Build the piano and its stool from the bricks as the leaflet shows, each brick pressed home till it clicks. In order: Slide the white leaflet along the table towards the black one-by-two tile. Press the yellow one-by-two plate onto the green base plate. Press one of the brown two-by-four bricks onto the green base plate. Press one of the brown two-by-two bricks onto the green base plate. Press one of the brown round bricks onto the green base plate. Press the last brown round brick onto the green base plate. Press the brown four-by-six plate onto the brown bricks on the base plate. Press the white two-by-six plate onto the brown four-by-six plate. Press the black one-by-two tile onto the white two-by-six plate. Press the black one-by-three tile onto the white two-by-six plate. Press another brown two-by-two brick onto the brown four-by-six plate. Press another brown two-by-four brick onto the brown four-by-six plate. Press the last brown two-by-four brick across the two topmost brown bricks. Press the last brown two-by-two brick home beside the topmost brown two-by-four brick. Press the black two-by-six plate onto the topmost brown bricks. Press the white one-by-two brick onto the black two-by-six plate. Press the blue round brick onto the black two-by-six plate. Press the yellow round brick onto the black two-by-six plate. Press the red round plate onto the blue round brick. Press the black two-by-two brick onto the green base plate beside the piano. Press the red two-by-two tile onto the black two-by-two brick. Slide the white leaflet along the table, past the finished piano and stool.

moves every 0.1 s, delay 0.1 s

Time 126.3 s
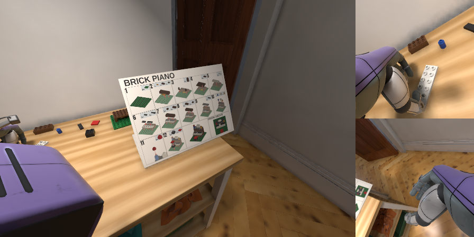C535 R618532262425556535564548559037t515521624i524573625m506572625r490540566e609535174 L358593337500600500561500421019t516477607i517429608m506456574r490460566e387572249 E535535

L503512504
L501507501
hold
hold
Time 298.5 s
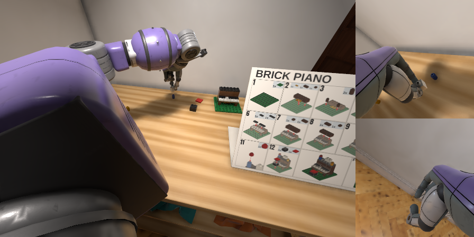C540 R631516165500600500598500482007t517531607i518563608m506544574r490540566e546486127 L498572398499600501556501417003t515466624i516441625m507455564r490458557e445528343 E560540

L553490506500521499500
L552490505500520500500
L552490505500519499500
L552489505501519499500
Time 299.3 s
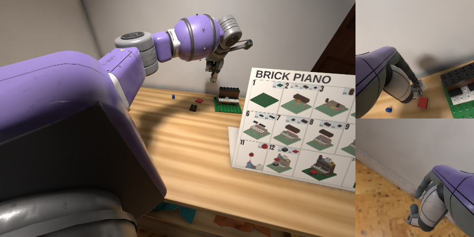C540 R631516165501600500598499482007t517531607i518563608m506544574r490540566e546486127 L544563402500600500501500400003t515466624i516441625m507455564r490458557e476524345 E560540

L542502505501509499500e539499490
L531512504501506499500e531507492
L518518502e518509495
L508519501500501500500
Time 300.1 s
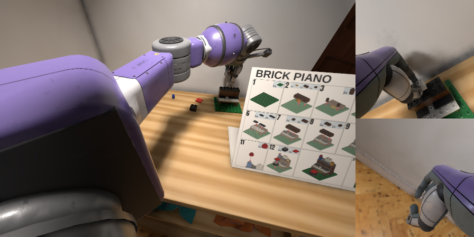C540 R631516165500600500598500482007t517531607i518563608m506544574r490540566e546486127 L565570404500600500485500401003t515466624i516441625m507455564r490458557e496526341 E560540

hold
hold
hold
L501501500
L502502499
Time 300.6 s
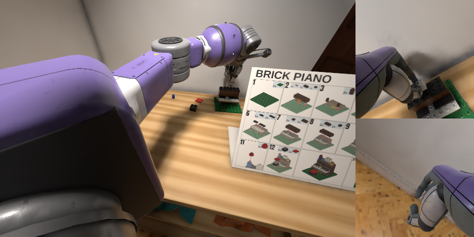C540 R631516165500600500598500482007t517531607i518563608m506544574r490540566e546486127 L565570404500600500485500401003t515466624i516441625m507455564r490458557e496526341 E560540

L501503499
L500503501
hold
hold
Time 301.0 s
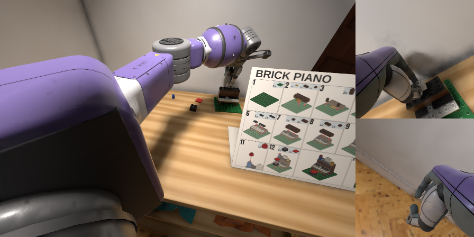C540 R631516165500600500598500482007t517531607i518563608m506544574r490540566e546486127 L565571404500600500485500401003t515466624i516441625m507455564r490458557e496526341 E560540

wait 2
L500501500
L500502500
L499503501
L499503501
L500504501
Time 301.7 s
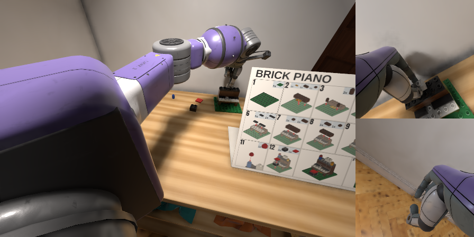C540 R631516165500600500598500482007t517531607i518563608m506544574r490540566e546486127 L565572404500600500485500401003t515466624i516441625m507455564r490458557e496527341 E560540

L500505500
L500507500t503482494m500500499r500499499
L500508500
L500508500
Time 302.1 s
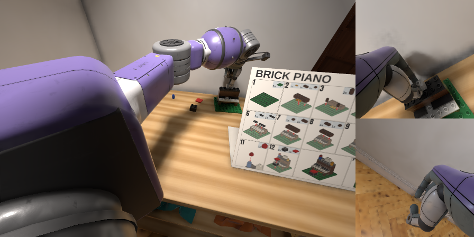C540 R631516165500600500598500482007t517531607i518563608m506544574r490540566e546486127 L565573405500600500485500401003t515466624i516441625m507455563r490457556e496527341 E560540

L500510500
L500512501
L500513501
L501501501500500500500t502482494
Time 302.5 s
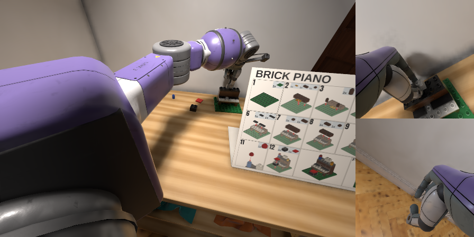C540 R631516165501600500598500482007t517531607i518563608m506544574r490540566e546486127 L565574405500600501485501401003t515466624i516442625m507455563r490457556e496528341 E560540

hold
hold
L499502499
hold
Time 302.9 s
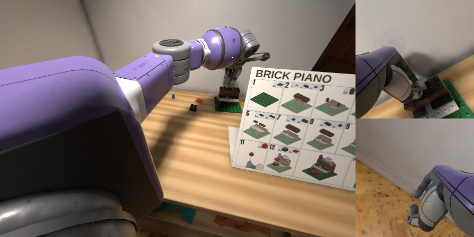C540 R631516165500600500598500482007t517531607i518563608m506544574r490540566e546486127 L565573405501600501485501401003t515466624i516442625m507455563r490457556e496527341 E560540

hold
L500501500t501487496i502513495
L501500499500500500500t500496499i500504499
L501499499t500501500i500499500
L500498500t500501500i500499500
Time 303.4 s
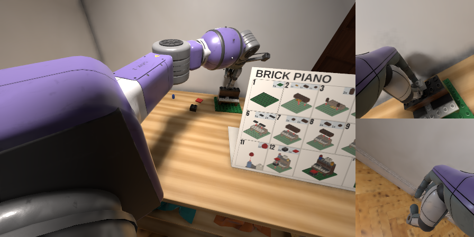C540 R631516165500600500598500482007t517531607i518563608m506544574r490540566e546486127 L565573404501600501485501401004t515467624i516440625m507455563r490457556e496527341 E560540

L500496500t500502500i500499500
L500494500t501502500i500498500
L500492500t500506500i499493500m500500502r500501502
L499491500i499493500m500501505r500501505
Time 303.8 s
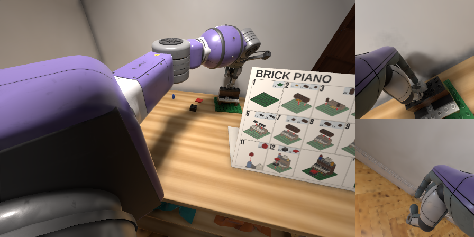C540 R631516165500600500598500482007t517531607i518563608m506544574r490540566e546486127 L565571404501600501485501401008t515470624i516438626m507455563r490457556e496526341 E560540

L495494499m500503506r500501505
L488498499t500502500i500498500m499501506r500501505
L470502502499498501500r500501505
L453505505499497500500m500499504r500501504
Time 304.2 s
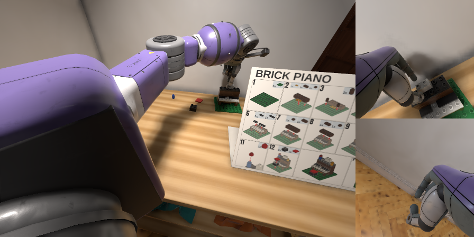C540 R631516165500600500598500482007t517531607i518563608m506544574r490540566e546486127 L561569404501600501485501401015t515475624i515431626m506457570r490459562e492525342 E560540

L445508506500497500500m500500502r500501503
L443509505500497500500m500500502
L444510505499496500500m500500502
L443511505499495500500
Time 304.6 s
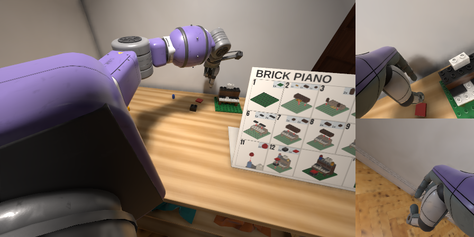C540 R631516165500600500598500482007t517531607i518563608m506544574r490540566e546486127 L537573407501600501490501400016t515475624i515431626m506457572r490460566e470526346 E560540

L444510505499496500500
L445510505499496500500
L445510505499496500500
L446510505500497501500
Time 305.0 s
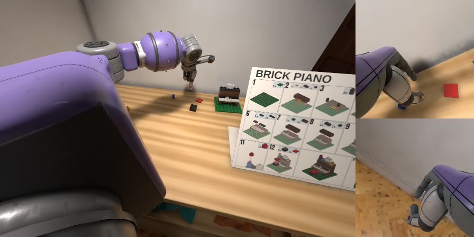C540 R631516165500600500598500482007t517531607i518563608m506544574r490540566e546486127 L512577409501600500497500400016t515475624i515431626m506457574r490460566e449528344 E560540

L454509505500498501500
L462510504499498500500
L473512502
L486514501500499500500
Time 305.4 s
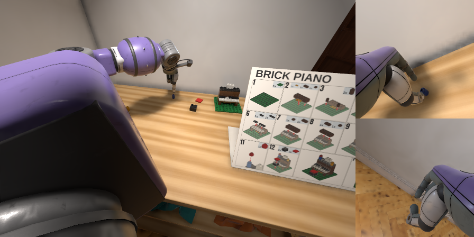C540 R631516165500600500598500482007t517531607i518563608m506544574r490540566e546486127 L493582411501600500501500400016t515475624i515431626m506457574r490460566e435531339 E560540

L494510501
L498504501
hold
hold
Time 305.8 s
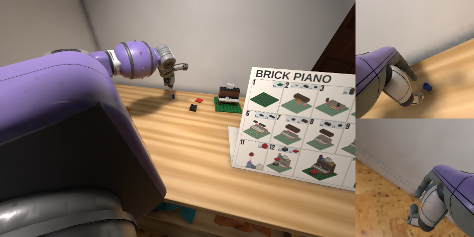C540 R631516165500600500598500482007t517531607i518563608m506544574r490540566e546486127 L491585411501600500501500400016t515475624i515431626m506457574r490460566e432531338 E560540

hold
L506507502
L510514503500500501500
L507517502
L503514501
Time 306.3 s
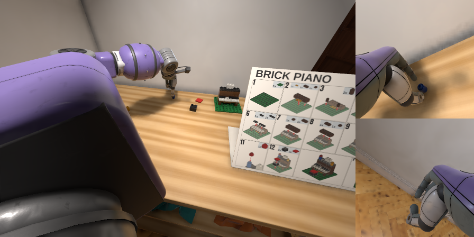C540 R631516165500600500598500482007t517531607i518563608m506544574r490540566e546486127 L493588412500600500501500400016t515475624i515431626m506457574r490460566e435531339 E560540

L500508500
L500502500
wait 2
Lt500496500i500506500
hold
